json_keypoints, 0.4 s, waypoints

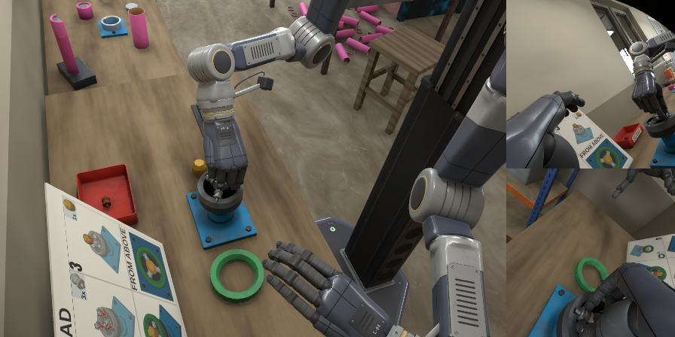R 404 -5 117, 2 0 -100, 2 100 0, 4, tips 16 33 124, 16 59 126, 7 44 65, -10 42 58, -22 41 52. L 387 281 206, 32 -69 -65, -44 51 -74, 96, tips 15 26 114, 21 -121 115, 4 -121 116, -13 -121 112, -29 -118 92. Base. Camera 578 496 761, -26 -61 -75, -94 33 6
{"right": {"points": [402.1, -4.8, 237.1, 404.0, -16.6, 117.1, 404.4, 7.1, 117.2], "thumb": [15.9, 32.6, 124.3], "index": [16.1, 58.6, 125.5], "middle": [6.9, 43.9, 65.0], "ring": [-9.9, 42.2, 57.8], "little": [-22.0, 40.9, 52.2]}, "left": {"points": [349.1, 363.2, 284.2, 361.9, 310.3, 162.6, 412.6, 251.6, 248.8], "thumb": [14.9, 26.1, 114.5], "index": [21.1, -120.8, 115.0], "middle": [4.1, -121.1, 116.2], "ring": [-12.8, -121.2, 112.3], "little": [-28.6, -117.5, 91.8]}, "base": [0.0, 0.0, 0.000]}

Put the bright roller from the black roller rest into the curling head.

{"right": {"points": [402.0, -5.3, 234.4, 403.9, -15.2, 114.4, 404.2, 4.8, 114.4], "thumb": [16.5, 38.7, 122.2], "index": [16.9, 53.1, 123.9], "middle": [6.9, 44.0, 65.1], "ring": [-10.0, 42.2, 57.9], "little": [-21.7, 40.9, 52.2]}, "left": {"points": [349.4, 363.2, 284.1, 362.1, 310.2, 162.4, 412.9, 251.5, 248.6], "thumb": [15.1, 27.0, 113.9], "index": [21.6, -121.1, 114.6], "middle": [4.1, -121.2, 116.2], "ring": [-12.8, -121.3, 112.3], "little": [-28.6, -118.0, 92.2]}, "base": [0.1, 0.0, 0.000]}
